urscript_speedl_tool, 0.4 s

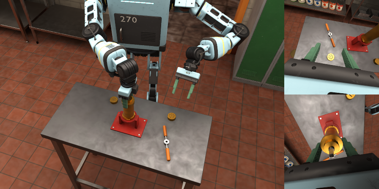R -55 934 771, -1 100 0, 33 0 94, 61. L 204 943 822, -31 67 -68, -91 -1 41, 66. Base. Camera 1140, 1 76 65, 100 -1 0

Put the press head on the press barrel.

speedl(in_tool([0.001, 0.002, 0.005, 0.02, -0.02, -0.08]), a=5) # right
rq_move(91) # right
speedl(in_tool([0.000, 0.000, 0.000, 0.00, 0.00, 0.00]), a=5) # left
rq_move(102) # left
set_base([0.000, 0.000, 0.000])
